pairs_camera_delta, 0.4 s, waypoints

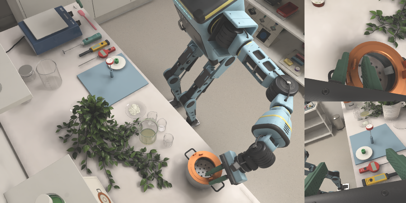R -290 -489 1333, 49 87 -2, -85 47 -25, 110. L 221 288 1041, -74 51 44, -26 -82 51, 24. Camera 2022, 4 -54 -84

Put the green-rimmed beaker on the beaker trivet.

R: position x=+0 y=+0 z=+0 | L: position x=-5 y=-28 z=-19 rotation rx=+0.1 ry=-1.1 rz=-1.7 grip=+69
